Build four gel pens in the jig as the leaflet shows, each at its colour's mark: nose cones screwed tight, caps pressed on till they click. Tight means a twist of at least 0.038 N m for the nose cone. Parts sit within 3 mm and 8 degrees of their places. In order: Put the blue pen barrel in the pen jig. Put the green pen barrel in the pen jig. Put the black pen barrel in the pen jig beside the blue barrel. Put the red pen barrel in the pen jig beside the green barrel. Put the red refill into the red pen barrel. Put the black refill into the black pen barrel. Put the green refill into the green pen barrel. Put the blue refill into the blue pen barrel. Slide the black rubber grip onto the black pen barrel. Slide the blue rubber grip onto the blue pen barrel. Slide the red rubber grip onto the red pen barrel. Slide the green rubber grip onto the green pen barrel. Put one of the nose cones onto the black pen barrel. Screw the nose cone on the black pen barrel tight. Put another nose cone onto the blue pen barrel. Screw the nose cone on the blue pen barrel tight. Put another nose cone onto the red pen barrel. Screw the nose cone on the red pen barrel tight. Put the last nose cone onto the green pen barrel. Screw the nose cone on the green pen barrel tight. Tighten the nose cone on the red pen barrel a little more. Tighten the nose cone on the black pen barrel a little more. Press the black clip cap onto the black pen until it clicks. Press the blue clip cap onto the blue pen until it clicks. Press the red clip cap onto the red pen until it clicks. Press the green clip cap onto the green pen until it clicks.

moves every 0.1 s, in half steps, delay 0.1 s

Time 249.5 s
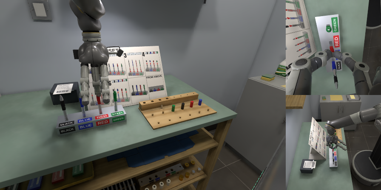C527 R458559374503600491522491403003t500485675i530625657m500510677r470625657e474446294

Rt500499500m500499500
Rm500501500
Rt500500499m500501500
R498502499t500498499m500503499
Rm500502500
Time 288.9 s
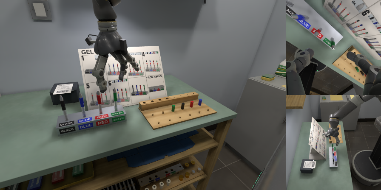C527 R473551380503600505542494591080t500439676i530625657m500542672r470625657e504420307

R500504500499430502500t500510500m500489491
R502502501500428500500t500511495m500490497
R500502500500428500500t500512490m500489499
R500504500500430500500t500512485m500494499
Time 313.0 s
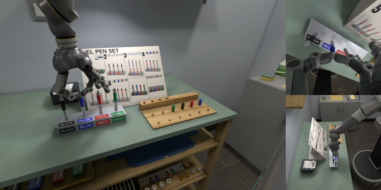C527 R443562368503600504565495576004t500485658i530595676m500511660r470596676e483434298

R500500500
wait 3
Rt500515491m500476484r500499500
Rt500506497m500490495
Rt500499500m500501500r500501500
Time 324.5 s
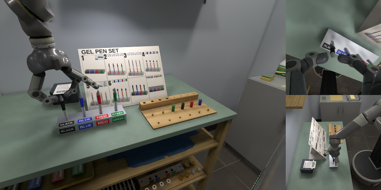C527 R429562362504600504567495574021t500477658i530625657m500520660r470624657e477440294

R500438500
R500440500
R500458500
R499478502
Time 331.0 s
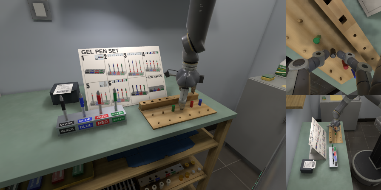C527 R550586399502600505539494592014t500480676i530622659m500517679r470625657e537437339

Rt500504500m500494499
Rt500505499m500490497
Rt500507499m500487496
Rt500508498m500485495
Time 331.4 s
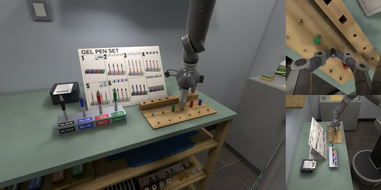C527 R550586399502600505539494592009t500481677i530622659m500514679r470625657e537436339

Rt500510497m500484494
Rt500511495m500483493
Rt500512494
hold
R500498500t500506498i500502498m500489496
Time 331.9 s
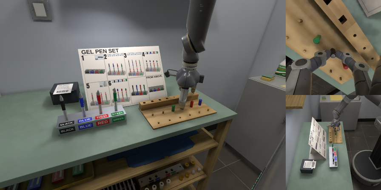C527 R550586399502600505539494592008t500482676i530622659m500513680r470625657e537436339

R500488500t500517493i500499501m500472486r500496503
R498474499t500528486i500496503m500457473r500493506
R490456497t500532483i500493506m500452468r500493506
R479442493500502500500i500492506r500492506
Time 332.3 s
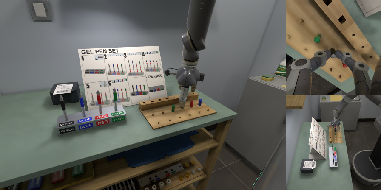C527 R550583399502600505539494592007t500483676i530620661m500513679r470621660e537434337

R457436487500512500500i500492506r500492506
R435436480500520500500t500530484i500492505r500492506
R421440477498526499500i500493504r500492505
R417448477498530499500i500494504r500492505
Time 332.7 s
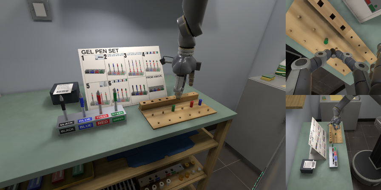C527 R541570396502600506547494588006t500484676i530610669m500513679r470612667e530425328

R413454475498534499500i500493504r500494504
R412458474498536499500r500494503
R409462475500538500500i500497501r500496502
R409466475500540500500i500497501
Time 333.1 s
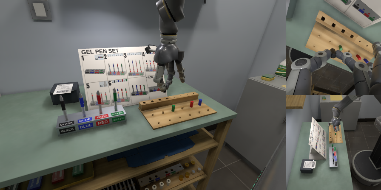C527 R522559390504600504568494573006t500484676i530601674m500513679r470603673e517420317

R409468475498542499500i500497501r500497501
R407468474498544499500i500496502
R407472474500544500500i500496502r500497501
R407474474500544500500r500496501
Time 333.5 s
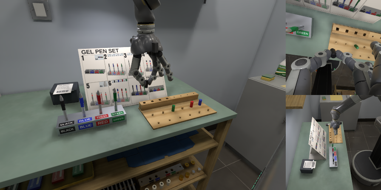C527 R502551384505600503588494547006t500484676i530598675m500513679r470598675e504419306

R407476474500544500500
R405478473500544500500
R405480473500542500500
R405482473499540502500
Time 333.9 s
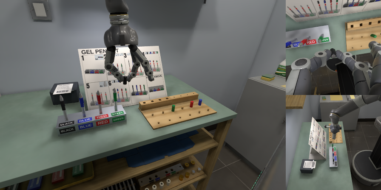C527 R481545378506600501599494515006t500484676i530595676m500513679r470594676e494422297

R405484473499540502500
R405488473500538500500
R403490474500534500500
R403494474500530500500
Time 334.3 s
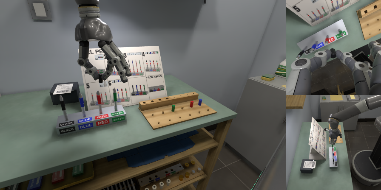C527 R460542372506600499598494483006t500484676i530595676m500513679r470594676e485427290

R404502472499526502500
R408508472499522502500
R418520475500514500500
R431530480
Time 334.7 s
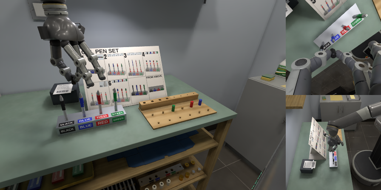C527 R438542365506600498593494463006t500484676i530595676m500513679r470594676e476436286

R458532488
R483526498
R497514501
hold
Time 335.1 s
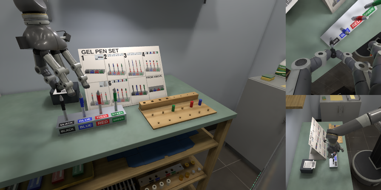C527 R428548362506600498592493461006t500484676i530595676m500513679r470594676e472443286

hold
hold
R501508498498500495500
R501516498499500490500
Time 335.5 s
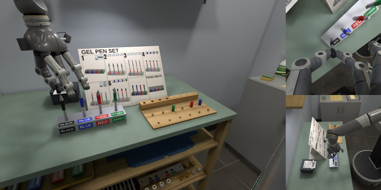C527 R428549363506600498592494461006t500484676i530595676m500513679r470594676e472443286

R499520502499500493500
R499518502
R500518500
R500520500
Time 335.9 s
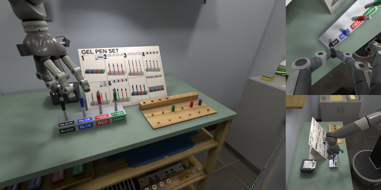C527 R428553362511599497591489461006t500484676i530595676m500513679r470594676e470448287

R500518500
R502514501
R503512499
R501512498
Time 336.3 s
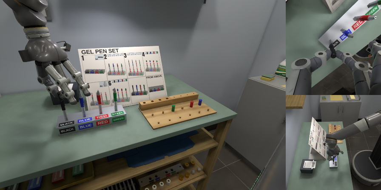C527 R428556363511599497592489461006t500484675i530595676m500513679r470594676e469450288

R498516499
R500518500498500499500
Rt500528486m500452468
hold
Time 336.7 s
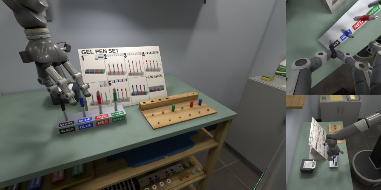C527 R428557362511599497592489461006t500484675i530595676m500513679r470594676e469450288

hold
R501508498t500515494m500473487
R501502498t500501500m500499500
R500502500t500499500m500501500
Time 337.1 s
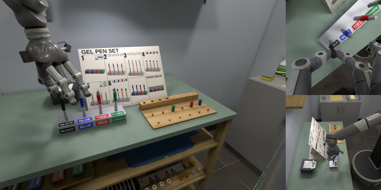C527 R428557362511599497592489461007t500484675i530595676m500514679r470594676e469450288

Rt500497500m500502500
Rt500496499m500502499
R500500500t500492500i500508496m500508499r500509496
R500486500t500492500i500517491m500507499r500519490
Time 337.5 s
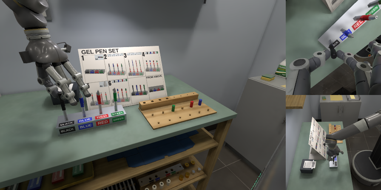C527 R428557362511599496591489461014t500480675i530595676m500517679r470594676e469450288

R502472501t500496500i500522486m500504499r500517490
R504456500t500500501i500518487r500516490
R511446504i500512490r500513490
R535448510500498500500t500501500i500508494r500510492
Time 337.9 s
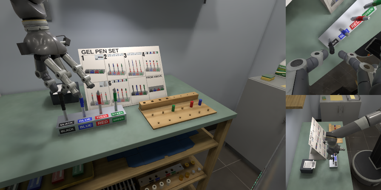C527 R428550363511599497591489461024t500475676i530618662m500523678r470617664e470447287

R565460520500496500500r500506495
R586476527499496502500i500502498
R595490530499494502500
R600502530500492500500
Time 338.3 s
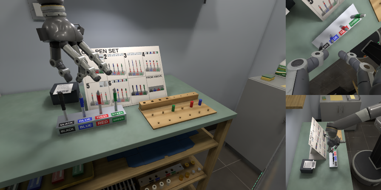C527 R444542367510599497593490464023t500476676i530624658m500523678r470625657e476437287

R598508529500490500500
R598510529502490501500
R597512531502490501500
R598516529499488502500
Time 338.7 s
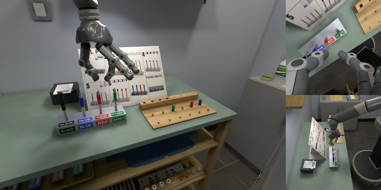C527 R465544374508600498595492471023t500476676i530624657m500523678r470624657e483430291

R595518530499488502500
R595520530502488501500
R596520528502488501500
R596520528501488503500
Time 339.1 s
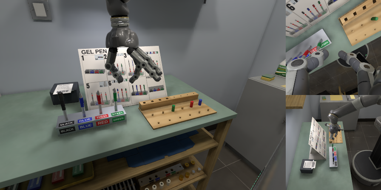C527 R487548381507600499598493481023t500476676i530624657m500523678r470624657e491426298

R595522530501486503500
R596524528501486503500
R596524528501488503500m500499500
R596524528501488503500
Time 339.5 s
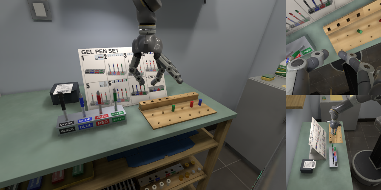C527 R508554387505600500599495491023t500476676i530624657m500523678r470624657e500424308

R595526530501488503500
R594528529501488503500
R594528529501488503500
R594528529501490503500
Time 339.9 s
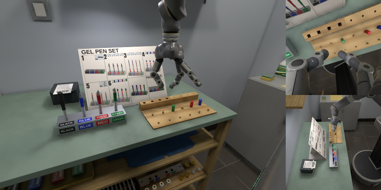C527 R529560394502600500600498501023t500476676i530624657m500522678r470624657e510426319

R595528527499490502500
R594530529499490502500
R592532528502492501500
R592532528502494501500
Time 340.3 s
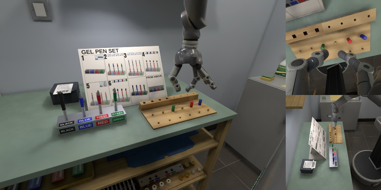C527 R550566401501600499600499509023t500476676i530624657m500522678r470624657e523431330

R592534528502494501500
R585534524
R573532522
R549526515
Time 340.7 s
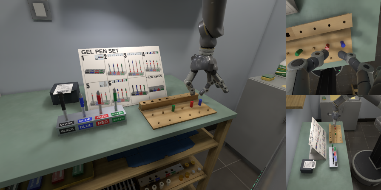C527 R569574406500600499599500513023t500476676i530624657m500522678r470624657e535438339

R527518508
R511508504
hold
R500500500500500500500
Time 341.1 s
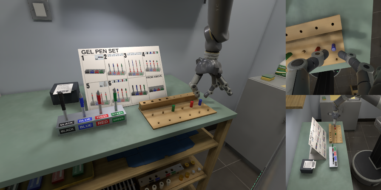C527 R575577408500600500599500512023t500476676i530624657m500522678r470624657e540443343

hold
hold
R500502500501500498500
R500508500501500494500
R500516500500500491500
